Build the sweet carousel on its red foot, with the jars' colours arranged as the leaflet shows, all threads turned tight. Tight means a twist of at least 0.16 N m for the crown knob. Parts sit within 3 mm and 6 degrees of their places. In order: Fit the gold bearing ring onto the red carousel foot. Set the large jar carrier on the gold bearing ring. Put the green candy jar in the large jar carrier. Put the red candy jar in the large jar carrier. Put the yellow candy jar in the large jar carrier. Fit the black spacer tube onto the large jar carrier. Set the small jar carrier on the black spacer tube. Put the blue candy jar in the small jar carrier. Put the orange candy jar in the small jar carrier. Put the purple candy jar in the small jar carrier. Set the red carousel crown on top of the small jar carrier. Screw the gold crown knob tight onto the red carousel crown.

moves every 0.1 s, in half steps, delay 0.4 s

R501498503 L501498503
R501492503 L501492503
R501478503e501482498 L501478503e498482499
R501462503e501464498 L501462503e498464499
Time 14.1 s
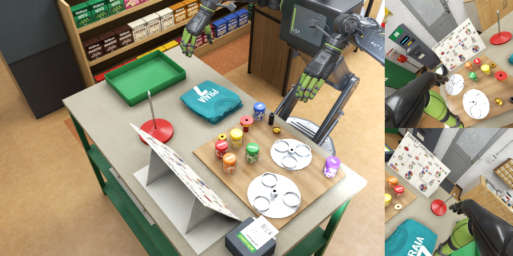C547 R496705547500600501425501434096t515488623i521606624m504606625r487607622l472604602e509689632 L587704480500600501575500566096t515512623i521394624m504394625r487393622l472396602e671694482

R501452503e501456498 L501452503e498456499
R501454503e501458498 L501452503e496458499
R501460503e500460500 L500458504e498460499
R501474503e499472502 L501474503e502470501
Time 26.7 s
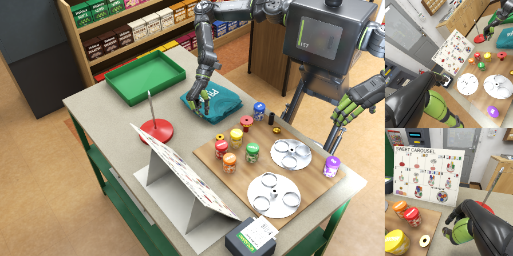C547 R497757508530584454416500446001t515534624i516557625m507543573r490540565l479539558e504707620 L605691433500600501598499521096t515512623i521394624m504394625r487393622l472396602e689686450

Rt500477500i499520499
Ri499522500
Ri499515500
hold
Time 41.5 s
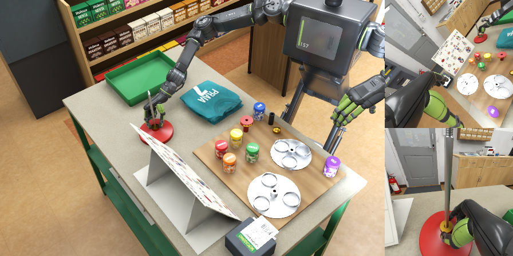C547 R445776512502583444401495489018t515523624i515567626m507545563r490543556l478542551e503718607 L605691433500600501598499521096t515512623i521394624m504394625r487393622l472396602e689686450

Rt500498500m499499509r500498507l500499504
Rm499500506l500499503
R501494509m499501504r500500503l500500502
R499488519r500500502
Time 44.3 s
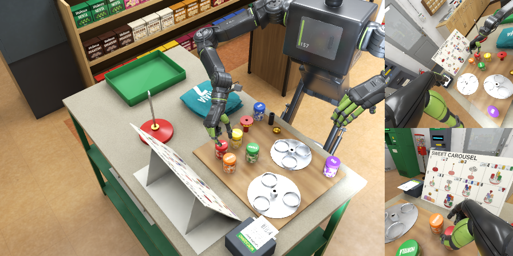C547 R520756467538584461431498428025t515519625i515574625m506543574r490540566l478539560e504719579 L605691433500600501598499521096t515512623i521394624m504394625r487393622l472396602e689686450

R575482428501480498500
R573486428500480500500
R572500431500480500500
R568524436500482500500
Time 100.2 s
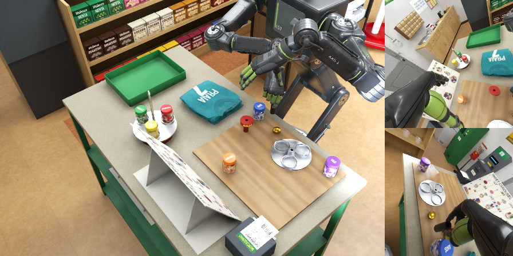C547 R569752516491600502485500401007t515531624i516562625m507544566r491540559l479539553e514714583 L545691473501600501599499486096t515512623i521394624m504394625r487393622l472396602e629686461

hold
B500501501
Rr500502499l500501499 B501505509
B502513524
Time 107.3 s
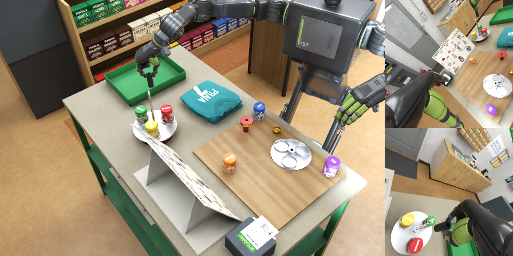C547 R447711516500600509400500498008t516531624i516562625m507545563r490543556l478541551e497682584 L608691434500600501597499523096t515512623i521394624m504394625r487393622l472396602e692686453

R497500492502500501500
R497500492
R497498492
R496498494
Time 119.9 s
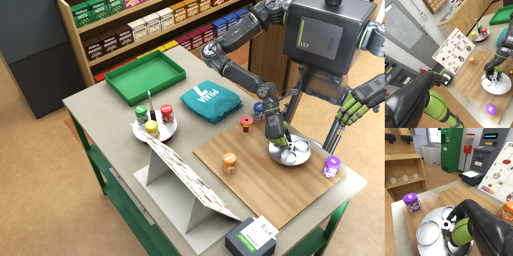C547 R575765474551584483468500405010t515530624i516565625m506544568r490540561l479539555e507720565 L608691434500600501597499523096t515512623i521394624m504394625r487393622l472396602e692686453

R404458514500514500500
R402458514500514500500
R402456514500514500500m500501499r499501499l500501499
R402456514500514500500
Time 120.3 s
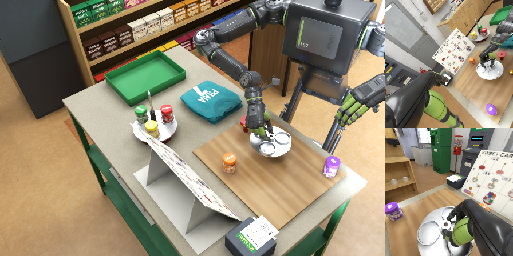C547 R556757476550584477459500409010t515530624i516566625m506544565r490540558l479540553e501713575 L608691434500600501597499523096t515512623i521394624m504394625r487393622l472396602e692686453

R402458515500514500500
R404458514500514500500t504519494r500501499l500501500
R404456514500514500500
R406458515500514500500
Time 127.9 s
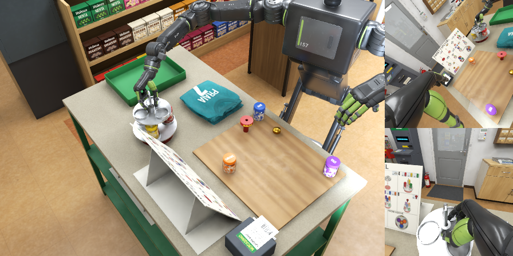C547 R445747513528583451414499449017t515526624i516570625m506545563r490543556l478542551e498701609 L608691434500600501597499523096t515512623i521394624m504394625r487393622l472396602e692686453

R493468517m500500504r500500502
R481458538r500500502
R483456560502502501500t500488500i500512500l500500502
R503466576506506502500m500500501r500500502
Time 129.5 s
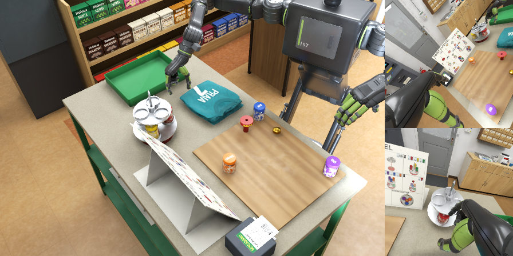C547 R476742529515594469405505469041t515508624i515585625m506544574r490540566l479539559e504694628 L608691434500600501597499523096t515512623i521394624m504394625r487393622l472396602e692686453

R604516487519514501500
R604516487521514502500
R606516486521514502500e495500359
R606516486519514501500e505474354
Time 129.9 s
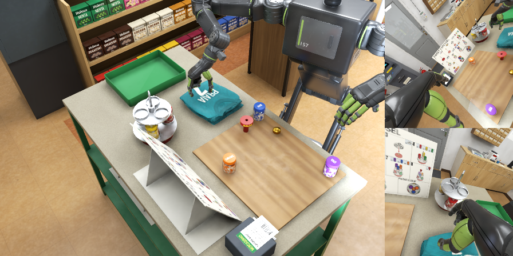C547 R501745526509598481402506483041t515508624i515585625m506544574r490540566l479539559e498697611 L608691434500600501597499523096t515512623i521394624m504394625r487393622l472396602e692686453

R604514487519514501500e521462352
R606516488521514502500e538464347
R604514487521516502500e555464354 Le498498499
R603514489521516502500e571460362
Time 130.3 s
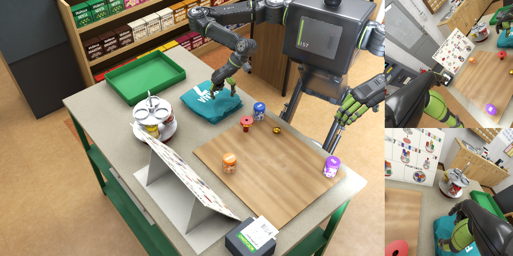C547 R520748524506599492400505493041t515508624i515585625m506544574r490540566l479539559e496699590 L608691434500600501597499523096t515512623i521394624m504394625r487393622l472396602e692686453

R598514491519514501500e579458380
R590514490517512500500e579464402
R567514494513510499500e562476434
R537518499507506498500e538490463
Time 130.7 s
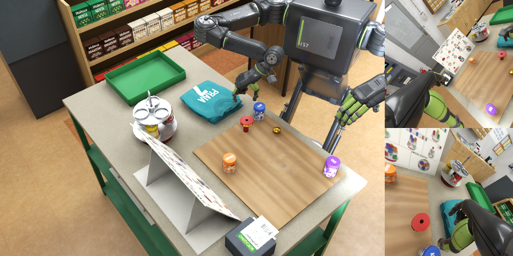C547 R545752521503600506400502506041t515508624i515585625m506544574r490540566l479539559e508689551 L608691434500600501597499523096t515512623i521394624m504394625r487393622l472396602e692686453

R513514501e517496485
R501508503e507500494
L499498504
hold
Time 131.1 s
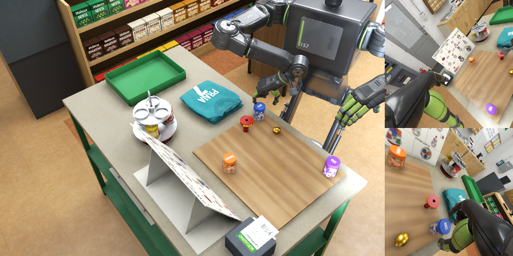C547 R561755519502599516401500514041t515508624i515585625m506544574r490540566l479539559e521684536 L609692434500600502597499523096t515512623i521394624m504394625r487393622l472396602e691686453

hold
R501498503
hold
R497498503
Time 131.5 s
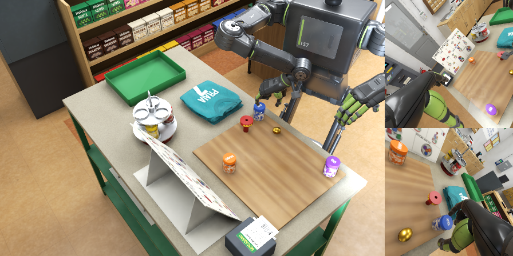C547 R563757519503599517401500515041t515508624i515585625m506544574r490540566l479539559e523683534 L608691434500600501597499523096t515512623i521394624m504394625r487393622l472396602e692685453

hold
R499498504
hold
hold
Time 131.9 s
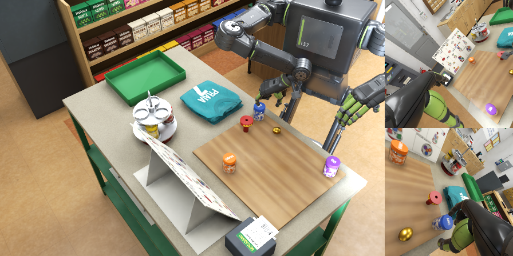C547 R563757519503599517401500515041t515508624i515585625m506544574r490540566l479539559e523683534 L608691434500600501597499523096t515512623i521394624m504394625r487393622l472396602e692685453

R493500512e496494505
R483504521e491486512
R475508531e486480518
R471514536e481488522
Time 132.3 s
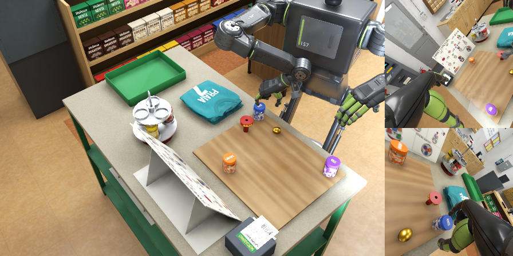C547 R563757519503599517401500515041t515508624i515585625m506544574r490540566l479539559e523683534 L608691434500600501597499523096t515512623i521394624m504394625r487393622l472396602e692685453

R477522525e486506514
R489528513t500506500i500495500
R498530506
R501524503t500506500i500495500
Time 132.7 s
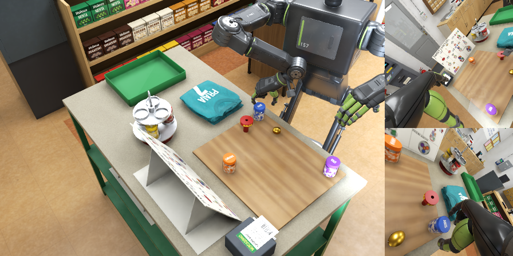C547 R558759524503599517401500515041t515508624i515585625m506544574r490540566l479539559e519680538 L608691434500600501597499523096t515512623i521394624m504394625r487393622l472396602e691686453

R499512502t500504500i500495500
R499502502t500503500i500495500
Rt500503500i500495500
Rt500503500i500495500
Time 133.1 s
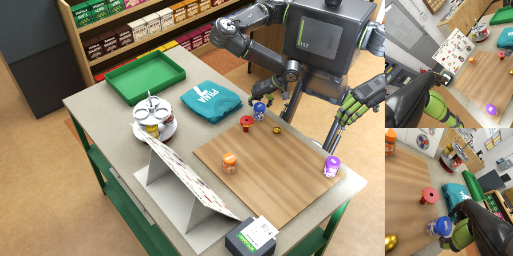C547 R557766526503598517401500515034t515514624i515581625m506544574r490540566l479539559e519684538 L608691434500600501597499523096t515512623i521394624m504394625r487393622l472396602e692686453

Rt500499500i500499500
Rt501505499i501494499m500500499r500500499
Rt501511498i501489498m500500497r500500497l501501498
Rt501515498i502486498
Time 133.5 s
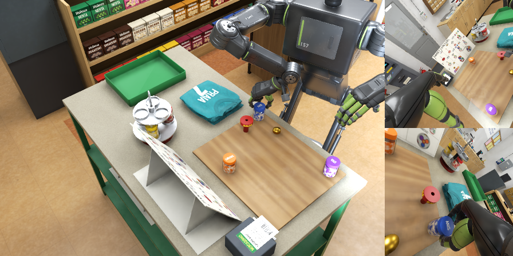C547 R556766526503599517401500515029t515516624i515577625m506544574r490540566l479539559e519684538 L608691434500600501597499523096t515512623i521394624m504394625r487393622l472396602e692686453

R500496504i501487498m500500497r500500497l501501497
R499486504t500515498i501486497m500500497r500500497
R497470503i501485497m500500497l500500498
R483446506500498500500m500500497r500500497l500500498e497436518
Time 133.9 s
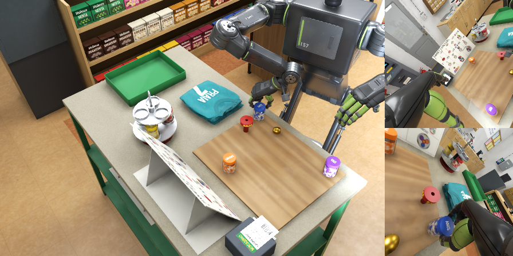C547 R557766526503599517401500515028t515517624i515575625m506544572r490540564l479539558e519684538 L608691434500600501597499523096t515512623i521394624m504394625r487393622l472396602e692686453

R465430512500496500500m500500497l500500498e487416540
R440432522500494500500m500500497r500501497l500501498e464434572
R420444529500490500500e450454594
R409450529500490500500m500500497r500501498l500501498
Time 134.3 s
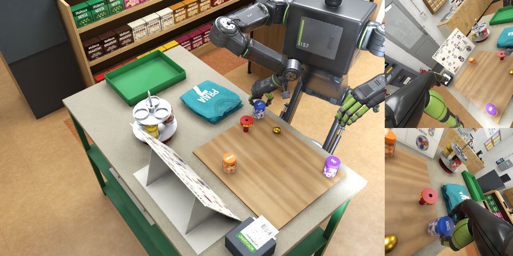C547 R555760526503599517401500515027t515518624i515575625m506544568r490540561l479540555e518677540 L608691434500600501597499523096t515512623i521394624m504394625r487393622l472396602e692686453

R407450530499490502500
R409450529499488502500m500501498r499501498l500501498
R410450527501488503500
R408450526501488503500
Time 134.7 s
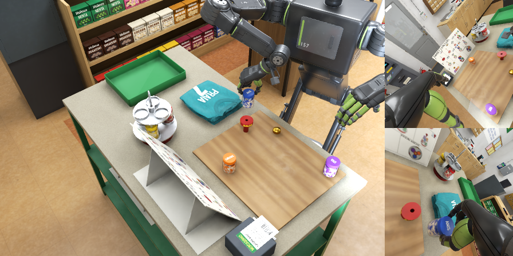C547 R539747531502599517400501509027t515518624i515575625m506544565r490541558l479541553e508665560 L608691434500600501597500523096t515512623i521394624m504394625r487393622l472396602e692686453

R408452526499490502500e491502612
R405456519499490502500e494518598
R401462511499488502500
R399472501500488500500
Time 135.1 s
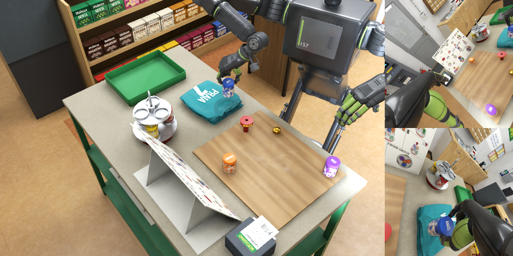C547 R521738536501598517400500501027t515518624i515575625m506545563r490542556l478542551e503663580 L608691434500600501597499523096t515512623i521394624m504394625r487393622l472396602e692686453

R399478491501488503500
R398484480501488503500
R399490472499488502500
R401496468499488502500
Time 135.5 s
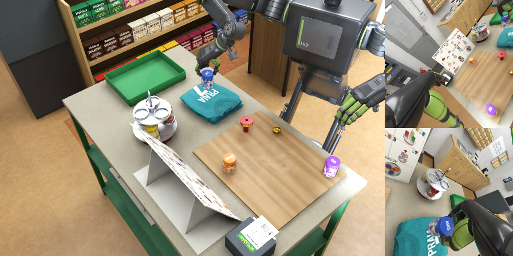C547 R497729539500599517400501492027t515518624i515575625m506545563r490542556l478542551e501668606 L608691434500600501597499523096t515512623i521394624m504394625r487393622l472396602e692686453

R402496466499488502500e496496471
R402496464499490502500e497494464
R402496464497490503500e495498457
R411500465497490501500
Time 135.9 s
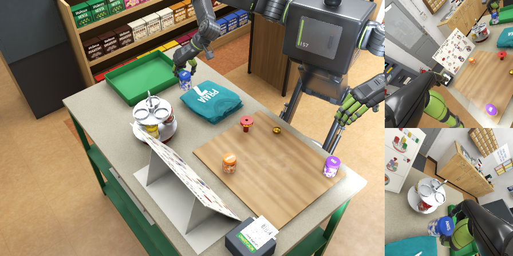C547 R474727533498598518401501483027t515518624i515575625m506545563r490542556l478542551e500670607 L608691434500600501597499523096t515512623i521394624m504394625r487393622l472396602e692686453

R422504470499490502500
R450514479
R481520488497496501500
R500512496
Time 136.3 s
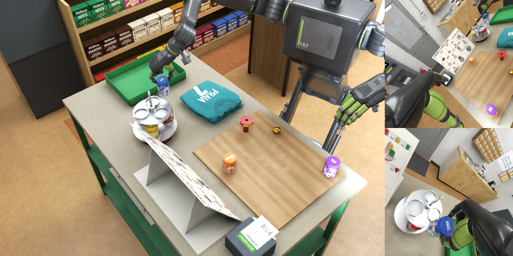C547 R454727527497598517403501477027t515518624i515575625m506545563r490542556l478542551e500670601 L608691434500600501597499523096t515512623i521394624m504394625r487393622l472396602e692686453

R504502500
R504498500499500502500
hold
hold
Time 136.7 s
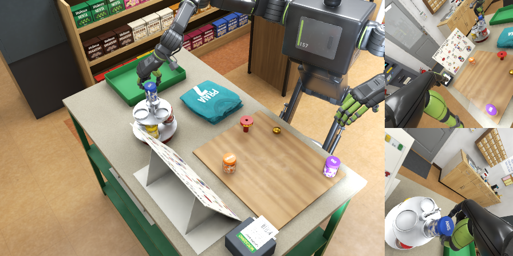C547 R445731523496599517404501472027t515518624i515575625m506545563r490542556l478542551e499672594 L608691434500600501597499523096t515512623i521394624m504394625r487393622l472396602e692686453

R500500500498500499500
R499504502
R499506504499500497500
R501506503
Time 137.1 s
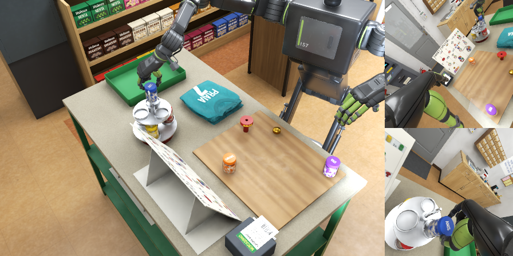C547 R445731523495599517404500472027t515518624i515575625m506545563r490542556l478542551e499672594 L608691434500600501597499523096t515512623i521394624m504394625r487393622l472396602e692686453

R501506503498500499500
R502506501
R502506501
R502506501
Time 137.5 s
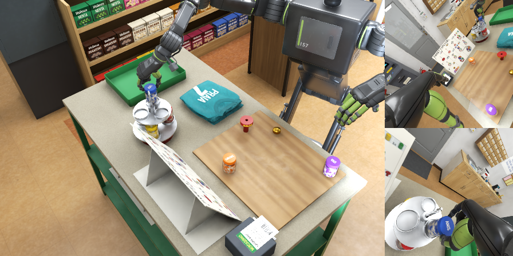C547 R445733523497599516404501472027t515518624i515575625m506545563r490542556l478542551e498672594 L608691434500600501597499523096t515512623i521394624m504394625r487393622l472396602e692686453

R501506503
R501506503t501511498i501489498r500501500
R501504503t500504500i500496500
Rt500499500i500501500r500499500
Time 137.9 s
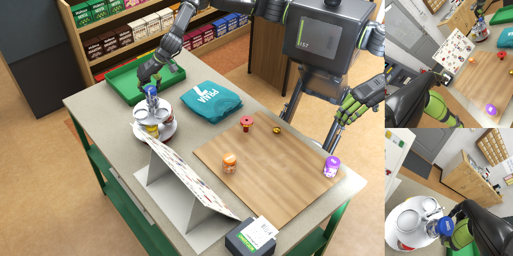C547 R444735523497599515404501472027t515518624i515575625m506545563r490542556l478542551e498673594 L608691434500600501597499523096t515512623i521394624m504394625r487393622l472396602e692686453

R504500501t500497500i500503500r500499500
Rt500495500i500505500
Rt500493500i500508500m500499505r500500503l500498504
Rm500498507r500499504l500499503
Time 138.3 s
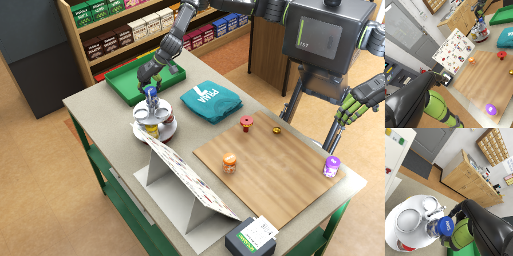C547 R444736523497599515404501472029t514517624i514575625m506545563r490542556l478542551e498674594 L608691434500600501597499523096t515512623i521394624m504394625r487393622l472396602e692686453

Rt501497500i501503500m500498508r500499507l501498506
Rm500500506l501500503
Rm500501504r500500503l500500503
R502496501r500500502l500500502
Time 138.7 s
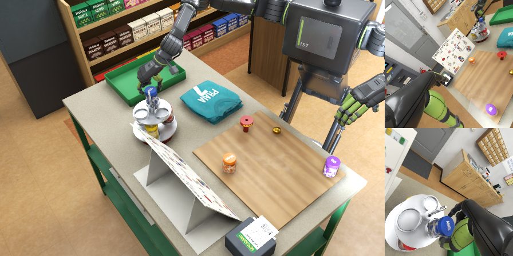C547 R445736523497599515404501472039t514510624i514583625m506544567r490541559l478540554e498674594 L608691434500600501597499523096t515512623i521394624m504394625r487393622l472396602e692686453

Rt500501500r500500502
Rm500500501r500500502
Rr500500502l501500501
hold
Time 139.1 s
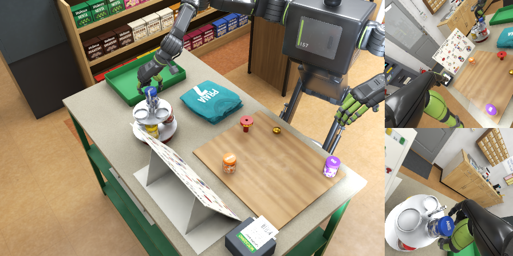C547 R445736523497599515404501472040t515509624i515584625m506544574r490540564l478540558e498674594 L608691434500600501597499523096t515512623i521394624m504394625r487393622l472396602e692686453

R502490501
R503478499l500499501
R504456491t500498500i500502500
R504434478
R509422461498500499500
R516426442496498499500
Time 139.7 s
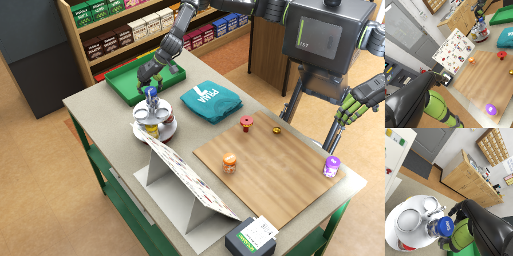C547 R445734523497599515404501472039t515510624i515584625m506544574r490540566l479539559e498673594 L608691434500600501597499523096t515512623i521394624m504394625r487393622l472396602e692686453

R535452432
R562494434496498499500
R579524441496498499500e508492462
R581536446496498500500
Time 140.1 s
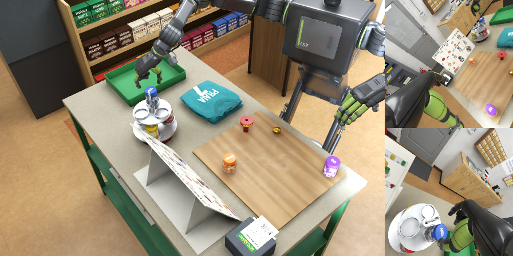C547 R446721516497599514404501472042t515508624i515586625m506544574r490540566l479539560e499669590 L608691434500600501597499523096t515512623i521394624m504394625r487393622l472396602e692686453

R583536447496498500500
R583538447494498498500
R583538447494496498500
R583538447
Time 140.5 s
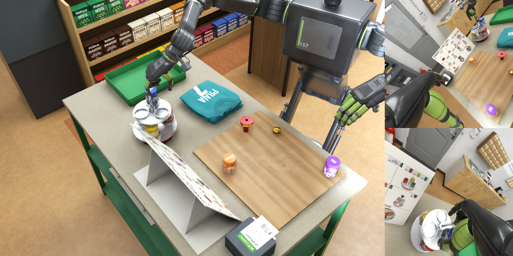C547 R461722500497599511405501470042t515508624i515586625m506544574r490540566l479539560e502666579 L608691434500600501597499523096t515512623i521394624m504394625r487393622l472396602e692686453

R580538448496498499500
R580538448496498499500
R582536448496498499500e527506437
R582538448496498499500e529510436
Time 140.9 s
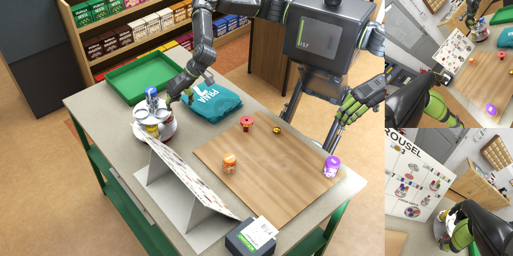C547 R480731488498600508405501468042t515508624i515586625m506544574r490540566l479539560e504667569 L608691434500600501597499523096t515512623i521394624m504394625r487393622l472396602e692686453

R580538448496498499500
R580538448494498498500
R583538447
R580536450496498499500
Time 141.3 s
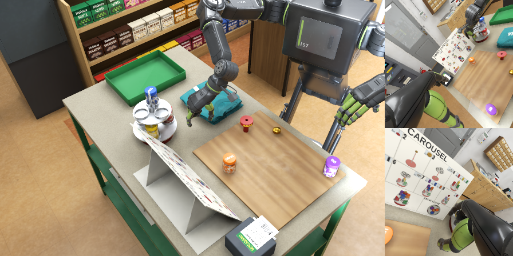C547 R498740475499600505406500467042t515508624i515586625m506544574r490540566l479539560e509669555 L608691434500600501597499523096t515512623i521394624m504394625r487393622l472396602e692686453

R577536451496496499500
R571534455496498499500
R554530465496498499500
R529526481
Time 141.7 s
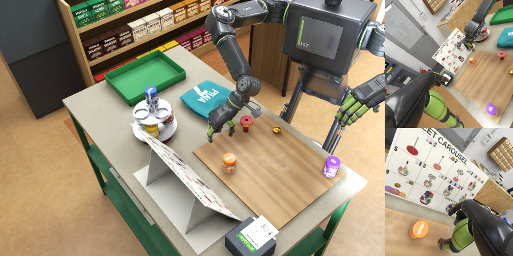C547 R514748464499600503406501466042t515508624i515586625m506544574r490540566l479539560e515673544 L608691434500600501597499523096t515512623i521394624m504394625r487393622l472396602e692686453

R510518495
R501506503497500501500
hold
hold
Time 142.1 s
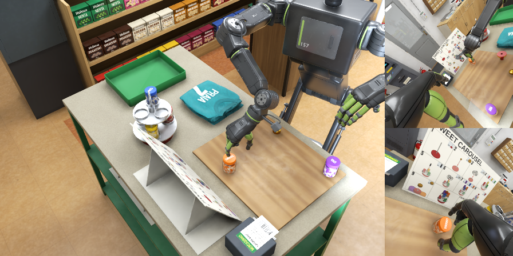C547 R528756455500600501407501464042t515508624i515586625m506544574r490540566l479539560e526681532 L609691434500600501597499523096t515512623i521394624m504394625r487393622l472396602e692686453

hold
hold
hold
R499500504
hold
